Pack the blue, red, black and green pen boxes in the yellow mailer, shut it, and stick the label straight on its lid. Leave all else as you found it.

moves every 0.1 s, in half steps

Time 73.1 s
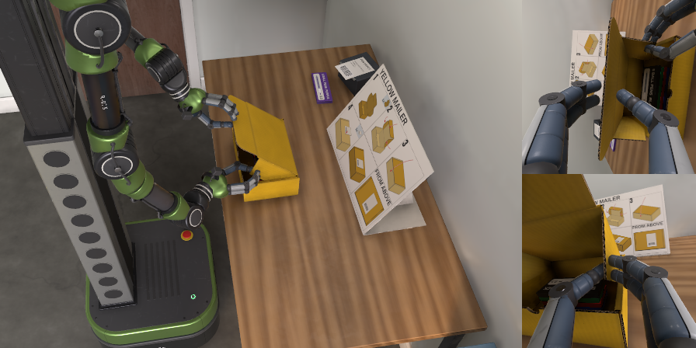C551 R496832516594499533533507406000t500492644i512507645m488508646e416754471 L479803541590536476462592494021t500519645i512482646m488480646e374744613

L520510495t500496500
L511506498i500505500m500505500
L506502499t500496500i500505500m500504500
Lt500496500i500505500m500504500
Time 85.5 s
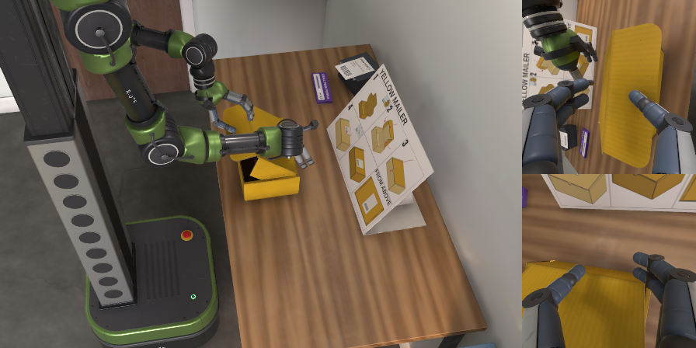C551 R530830536533590527538514408064t500459646i512540647m488540647e443753481 L485807543569565470429569488054t500536646i512465647m488465647e379750593

R493528581461508533500
R488534557472508524500
R486538534482504516500 Lt500501500
R485542514491502508500
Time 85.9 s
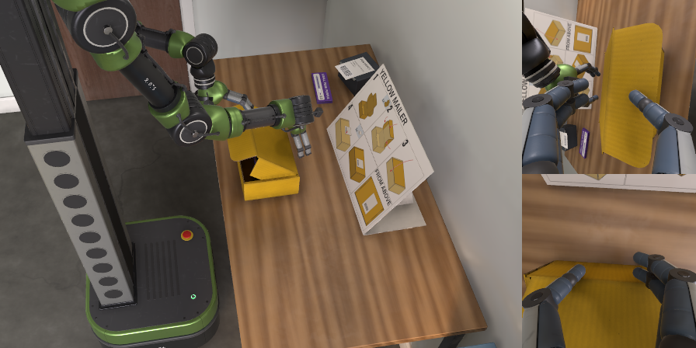C551 R528837549515599504532499405064t500459646i512540647m488540647e456748491 L486807544569565470429569487054t500536646i512465647m488465647e379750593

R486540504
R489532497
R492522498
R493514497
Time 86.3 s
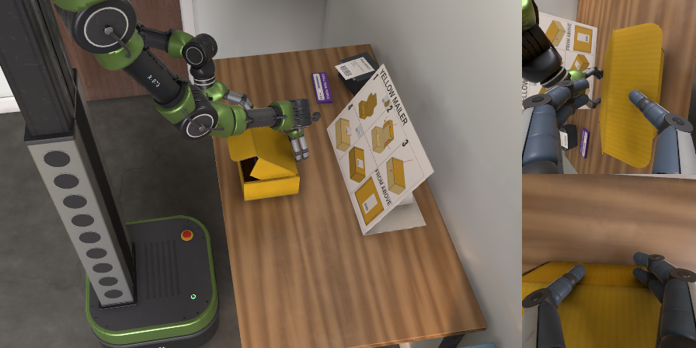C551 R527843550514599503532498405064t500459646i512540647m488540647e459746493 L485807543569565470429570487054t500536645i512465647m488465647e379750593

hold
Rt500499500
hold
hold
L499506498500500500500t500502500
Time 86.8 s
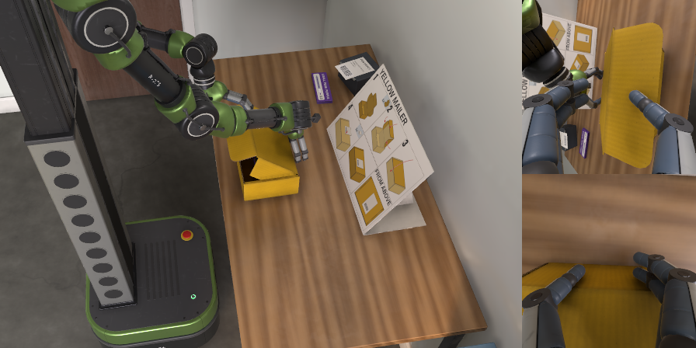C551 R527844550514599503531499405065t500458645i512540647m488540647e459746494 L485807543569565470429569487054t500536645i512465647m488465647e379750593

L499514498499500503500
L499524498498500508500
L503532498498498513500
L509534499498498515500
